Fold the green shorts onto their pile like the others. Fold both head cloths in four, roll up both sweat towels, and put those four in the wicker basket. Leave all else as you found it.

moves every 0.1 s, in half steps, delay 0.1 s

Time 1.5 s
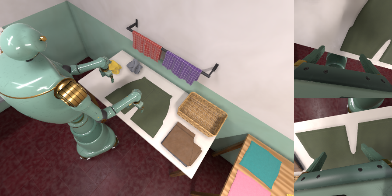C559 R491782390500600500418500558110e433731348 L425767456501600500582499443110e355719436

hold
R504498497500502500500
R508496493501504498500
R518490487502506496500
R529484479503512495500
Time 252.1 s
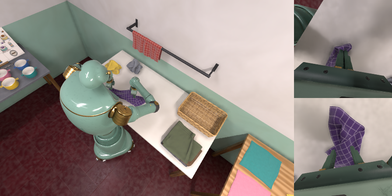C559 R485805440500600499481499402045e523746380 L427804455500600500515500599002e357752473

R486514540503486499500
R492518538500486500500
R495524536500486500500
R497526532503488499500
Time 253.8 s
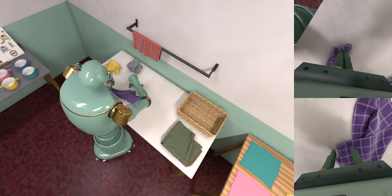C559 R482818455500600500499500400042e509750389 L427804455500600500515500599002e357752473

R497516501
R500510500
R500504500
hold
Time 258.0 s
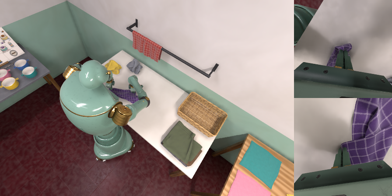C559 R482821455500600500500500400002e508751389 L427804455500600500515500599002e357752473

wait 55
L500498500500498500500
R501502498 L502496501500494500500
R501498498 L502492501500492500500
R501492498 L500488500500490500500
R501484498 L500484500500484500500
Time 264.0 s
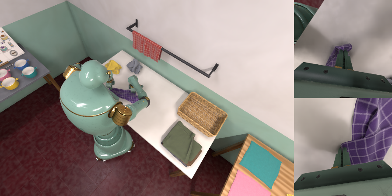C559 R482820455500600500500500400002e509751389 L428803455500600500510500599002e357751474

R501480498 L502482501500482500500
R503478499 L502482501500480500500
R503478499 L502482501500480500500
R502478496 L499480502501480503500
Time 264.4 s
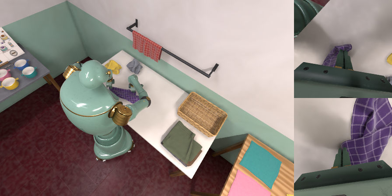C559 R482817455500600500500500400002e510750389 L428799455501600500498500600002e358750475

R502476496 L499480502501480503500
R504476497 L502480501500480500500
R504478497 L502480501500480500500
R502478496500502500500 L501478503500478500500
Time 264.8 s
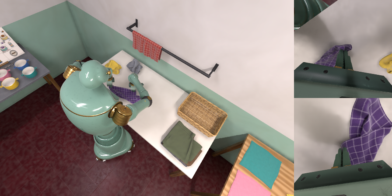C559 R483811454500600500500500400002e513748389 L428795456500600500482500598002e359747477

R504476497 L501478503500478500500
R504474497 L502480501500480500500
R504476497500502500500 L504480502500480500500
R504476496 L504478502500478500500
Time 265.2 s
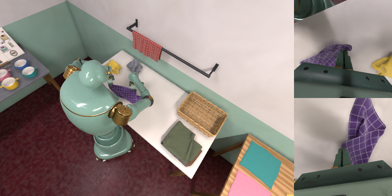C559 R484806454501600501499501400002e516745389 L428790456500600500465500594002e360744480

R507474495 L504478502500478500500
R507474495502502501500 L504478502500478500500e507492508
R504474496 L504478502500478500500
R507474495500502500500 L504478500500478500500
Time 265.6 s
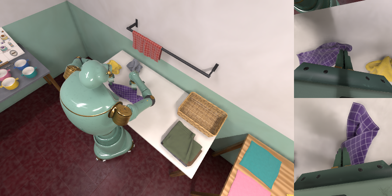C559 R485801453500600502498502400002e518743388 L429786457500600500451500587002e361742482

R510472494500502500500 L504478500499478502500
R509472496e510492494 L504476502499478502500
R509474496500502500500 L504476502500478500500
R508474493 L504478500500480500500
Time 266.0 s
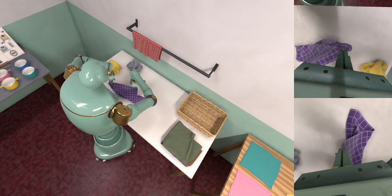C559 R487794452500600502496502400002e521740387 L430780457500600499435500576002e364737485

R511472492503502499500 L504478500500480500500
R510472494 L506478501502478501500
R510474494500502500500 L504478500502478501500
R510472494500502500500 L504478500500478500500
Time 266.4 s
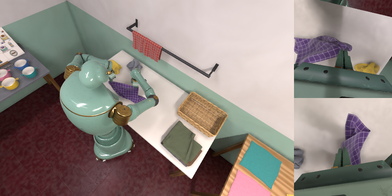C559 R489788451500600504495504400002e525737386 L431775457500600500424500565002e367732487

R510472494500502500500 L504476502500478500500
R511472492500502500500 L505476503500478500500
R511474492 L506478501500478500500
R510474494502502501500 L505478498500478500500
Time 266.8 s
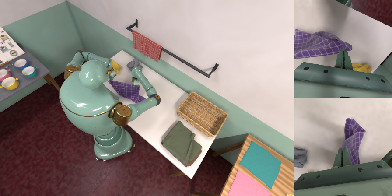C559 R492782449500600504493504400002e528733385 L432770458500600500414500551002e368727490

R510472494 L504478500500478500500
R511472492500502500500 L504478500500480500500
R510474494 L504478500500480500500
R508474493500502500500 L503480499500478500500
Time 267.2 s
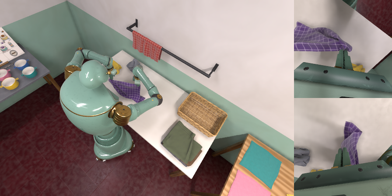C559 R494776448500600505492505400002e531729384 L434765458500600500407500536002e370723491

R508474493503502499500 L504480500500478500500
R510474494503502499500 L504478500500478500500
R511474492500502500500 L504478497500478500500
R509472491500502500500 L504480497500478500500
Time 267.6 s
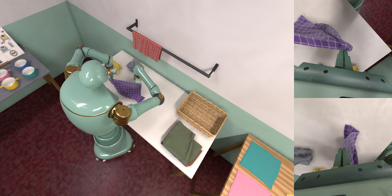C559 R496771446501600506490506401002e534725382 L435761458500600500402500519002e372718492

R508474493 L504480500503480499500
R510474494500502500500 L504478500503480499500
R511472492502504501500 L504478497500480500500e507486504
R509472491 L504480497500478500500
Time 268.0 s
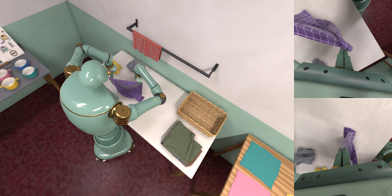C559 R498765445501600506489506401002e536721381 L436756458501600501400501503002e373714493

R509474491500502500500 L505480498501478498500
R511474492501502498500 L504480497501480498500
R511472492501502498500 L504480497500480500500
R509474491500502500500e506488492 L504480497502478501500
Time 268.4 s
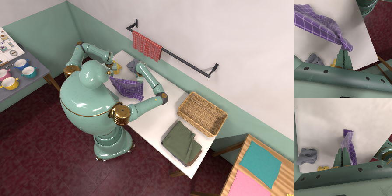C559 R500760443501600507487507401002e538717379 L436752457501600502401502489002e374710494

R509474491502502501500 L505480498502478501500
R511474492502504501500 L505480498501478498500
R510474494 L504480497501480498500
R508474493501502498500 L503480499501480498500
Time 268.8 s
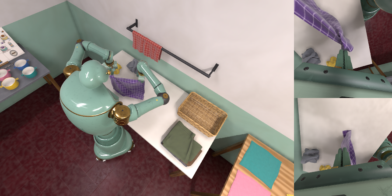C559 R503753442501600508485508402002e540713377 L438748457501600503404502471002e376704494

R509474491 L505480498500478500500
R509474491500502500500 L506480496500478500500
R508476493502504501500 L506480496503480499500
R507476495 L505482498503480499500
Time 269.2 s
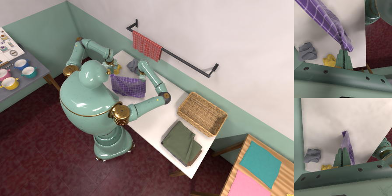C559 R505748440502600509483509402002e541709375 L439743457501600503410503456002e378698494

R507476495 L504482500501478498500
R508476493500502500500 L505482498500478500500
R506476492500504500500 L505482498500480500500
R505478494503510499500 L507480499501486498500
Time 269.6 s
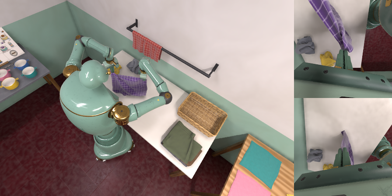C559 R507743439502600510482510402002e542706374 L440740457501600504418503443002e379695494

R504480493503518499500 L509480500
R500480487500524500500 L512482504502502496500
R497478483500530500500 L514484507502506496500
R495480479501534498500 L518484514500508496500
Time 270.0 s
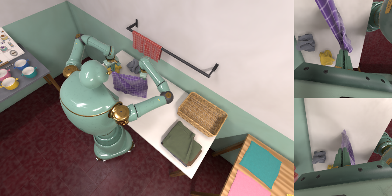C559 R508738437504599510467511406002e543698371 L442735457503600505421506439002e380691493

R491480473501534498500 L522482518500510496500
R487480469500534500500e504472484 L525484522502510496500e513508502
R484480465500532500500 L529484523502508496500
R483482462500532500500 L531484527502508496500
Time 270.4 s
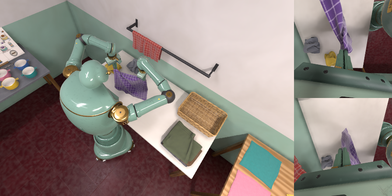C559 R505734431508599510444512418002e544691368 L448732461506600505417508445002e383692493

R481482459500534500500 L532484530503510495500
R477482457502534501500 L534484531503510495500
R475482456500532500500 L536484531502508496500
R475484456500532500500 L536484531502508496500
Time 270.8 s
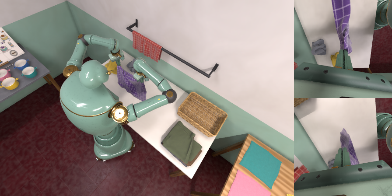C559 R501730422510599509425514435002e544682363 L455728468509599506413510451002e387693493

R477484457500530500500 L534486531503508495500
R479486462500526500500 L528488528502508496500
R481488470500520500500 L522490522502506496500
R489492481500514500500 L517494515502504496500
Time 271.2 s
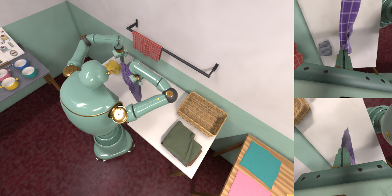C559 R496727413513599507413514453002e542674360 L462725475511599506411513457002e390693493

R493496487499508502500 L509496509
R496498494499504502500
R498498499 L500498500
hold
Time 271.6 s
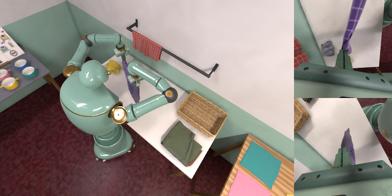C559 R495726411512599506410514458002e542673359 L464725477513599506410514458002e391694493

hold
hold
hold
hold
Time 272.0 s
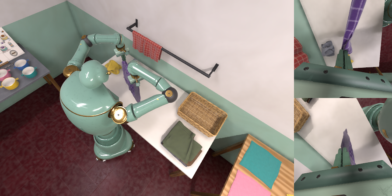C559 R495726411512599506410514458002e542673359 L464725477513599506410514458002e391694493

hold
hold
hold
hold
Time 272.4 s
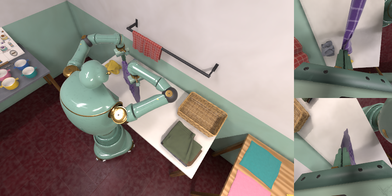C559 R495726411512599506410514458002e542673359 L464725477513599506410514458002e391694493

hold
hold
hold
hold
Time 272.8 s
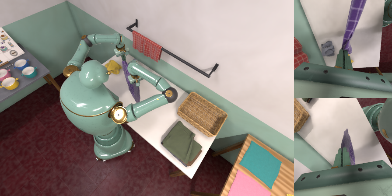C559 R495726411512599506410514458002e542673359 L464725477512599506410514458002e391694493

hold
hold
hold
hold
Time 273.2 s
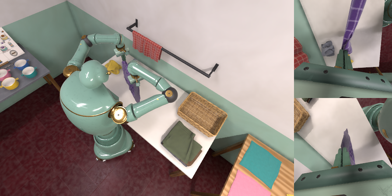C559 R495726411512599506410514458002e542673359 L464725477512599506410514458002e391694493

hold
R498502499 L499502497
R495506497 L499508497
R493514496 L496516496
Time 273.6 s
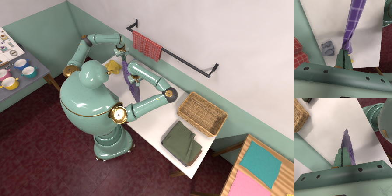C559 R495726411512599506410514458002e542673359 L464725476513599506410514458002e391694493

R493520496 L494522495
R491526495 L493530496e494530504
R493530496 L493536496
R495532497e506524510 L495540497
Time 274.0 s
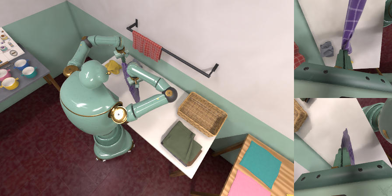C559 R493731410512599506410514458002e542676361 L463731476513599506410514458002e390700493

R496532498e506526510 L496538496
R502530501502500496500e504520509 L497536496
R507528504503500495500e503518508 L497536496
R512526506503500495500e504522506 L498534499
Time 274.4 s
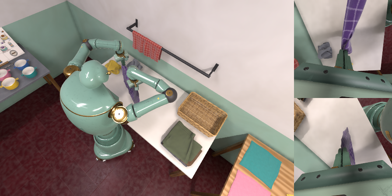C559 R493738410514599507411516458002e543681363 L462740475513599506410514458002e389706494

R521526508504500493500 L500532500
R526524511504500493500 L504532500502500496500
R529524513504500493500 L512530504503500495500
R529524513504500493500 L518528509504500493500
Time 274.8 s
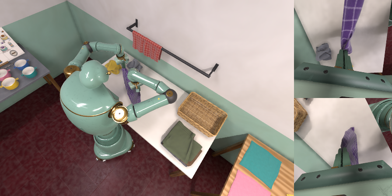C559 R498744413519598509411521458002e545686363 L463748475514599507411516458002e388712493

R528524512504500493500 L526528511503500490500
R526522511505500491500 L531528514505500491500
R524520510505500491500 L530526515505500491500
R524522510505500491500 L529524514505500491500
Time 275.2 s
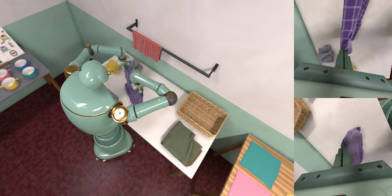C559 R504750415524596511413527459002e546691363 L469754478520598509412522459002e391719492

R526522511505500491500 L528524512505500491500
R526522511504500493500 L528526512505500491500
R525522513504500493500 L528526512505500489500
R525520513505500491500 L528524512505500489500
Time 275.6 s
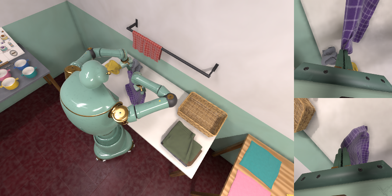C559 R510755418530594514415533460002e547695362 L476760481526596512413528459002e393726490

R526520511505500491500 L527522514505500491500
R526520511505500491500 L528522512505500491500e509532487
R526520511505500491500 L529524513505500491500
R526522511504500493500 L529524514505500489500
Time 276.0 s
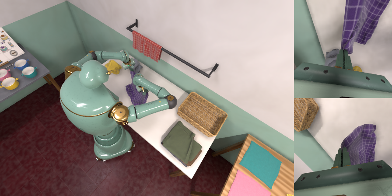C559 R515759420535592516417539461002e547699362 L481764484531594515415534460002e394730488

R526520511504500493500 L528522512505500489500
R526520511505500491500 L528522512505500489500
R525520513505500491500 L528524512505500491500
R525522513505500491500 L528524512505500491500
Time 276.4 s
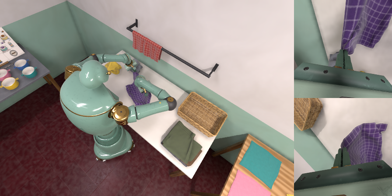C559 R522765423541589519419546462002e547704361 L489771487539590518418543462002e397737485

R526520511505500491500 L528522512505500491500
R526520511504500493500 L528522512504500488500
R526520511504500493500 L527522514504500488500
R524520510505500491500 L527524514505500491500
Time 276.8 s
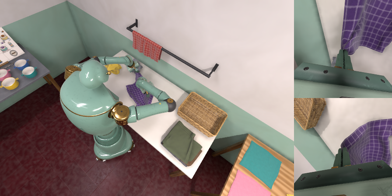C559 R528770426547586521422551464002e548709360 L495776490545587520421549463002e399741482

R525518513505500491500 L529522513505500491500
R525520513505500491500 L529522513505500489500
R526520511505500491500 L528522512505500489500
R524520510504500493500 L528522512505500491500
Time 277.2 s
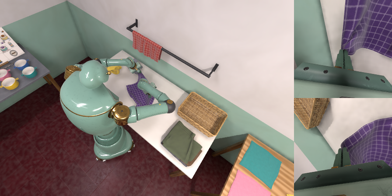C559 R533775429552582524426557465002e547713360 L501782493550583523425556465002e401744479

R526520511504500493500 L528522512505500491500
R526520511505498491500 L528522512505500491500
R525520513506498492500 L527522514505500489500
R523520512506500492500 L528522512504500488500
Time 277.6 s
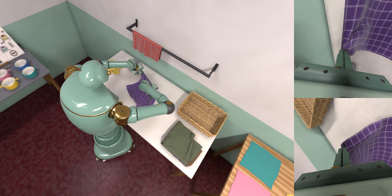C559 R538779431556579526429562466002e547715360 L507786496555580526428560467002e404746477

R524520510505500491500 L528522512503500490500
R524520510504500493500 L526522511505500491500
R524520510504500493500 L524522510505500491500
R521516508504500493500 L522518509505500491500
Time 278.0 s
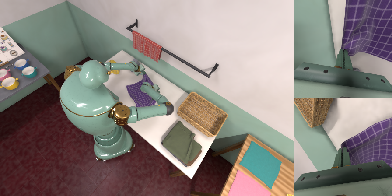C559 R545784434561574528433567469002e546720360 L514792499561574528433567469002e409748473

R514512507503500495500 L516514508
R509506505502500496500 L511508505502500496500
R505502503 L507504504502500496500
R502502501501500498500
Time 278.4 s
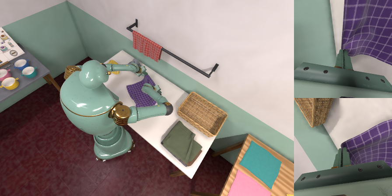C559 R548787436564571529435570470002e545721360 L517795501564571529435570471002e411748472

hold
hold
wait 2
R503496499 L503496499
R507494499501500498500 L507494499501498498500
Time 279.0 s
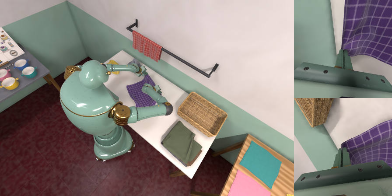C559 R548787436564571530436571470002e545721360 L518795501564571530435571471002e411748472

R513492500 L513492500
R519490498502500496500 L518490500502500496500
R521490497 L521492499
R521494497502500496500 L521494497502500496500
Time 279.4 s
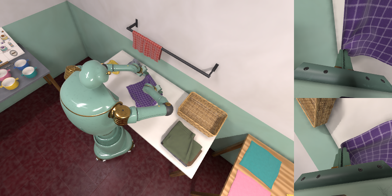C559 R552786436565569530437572471002e546720359 L521794501565570531437572471002e415747471

R521498497503500495500 L522496496503500495500
R520502497 L520502497503500495500
R521504495502500496500 L521504495
R519506494502500496500 L518506496502500496500
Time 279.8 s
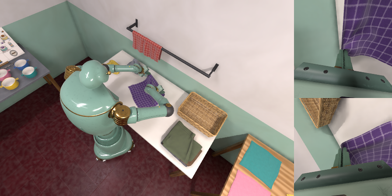C559 R556786435567567531439574472002e547721357 L526794500567567531439574472002e419747468

R513508496502500496500 L513506496502500496500
R508506497 L505506498
L503502499
hold
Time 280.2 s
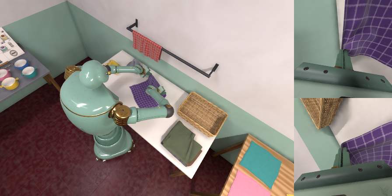C559 R559787435569566532440576473002e547721356 L529795500568566532440575472002e421747466

hold
hold
hold
R497498496 L496498496
R495498493 L491498491
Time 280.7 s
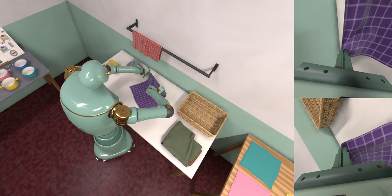C559 R559787435569566532440576473002e547721356 L529795500568566532440575472002e421747466

R490498488499500502500 L485498486
R485498486 L480496481499500502500
R481498479498500504500 L474496476498500504500
R478500473498500504500 L471496469498500504500
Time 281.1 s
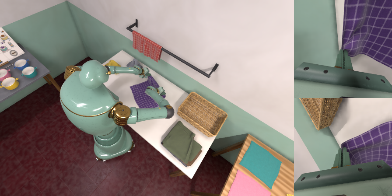C559 R557787432568567531440575472002e547721353 L525795496568567532439575472002e415750468

R474500471498500504500 L468496470498500504500
R473500473498500504500 L470498471497500505500
R472500475498500504500 L473500473
R472500475 L474502476498500504500
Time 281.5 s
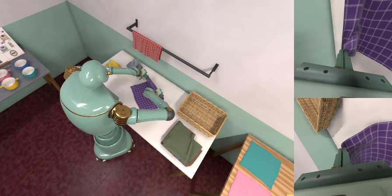C559 R552787426566569531438573471002e548722351 L519794490566569531437572471002e410753469

R472500475499500502500e501498494 L476500477
R471502474 L477502479
R468504475499500502500 L479504480499500502500
R467506477 L479504480
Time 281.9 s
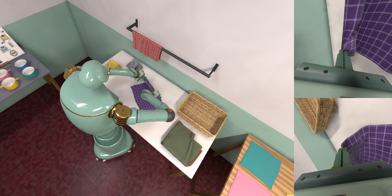C559 R545787420564570531437571470002e548722348 L513795485564570530436571470002e404756469

R469504477499502502500 L480504481499500502500
R468504479498502504500 L481504484
R470506480 L480506483499500502500
R471506481 L479506485498500504500
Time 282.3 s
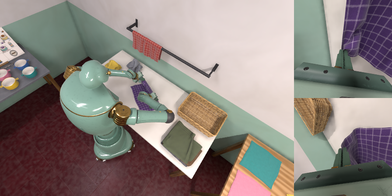C559 R538788415563572530435570470002e547725347 L509796481563571530435570470002e400758468

R471508481497500501500 L480506486
R471512481 L480508486
R471514483499500502500e496510504 L480510486499500502500
R471516483e495512506 L479510487
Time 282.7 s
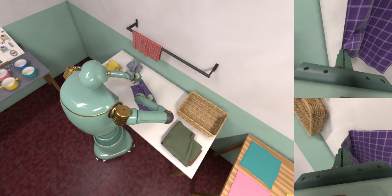C559 R532790412563572529434569469002e546727348 L505797478562572529434569469002e398759468

R472516484499500502500 L479510487499500502500
R473518486 L481512488
R475520487499500502500 L483512489499500502500
R476520486499500502500 L480514490
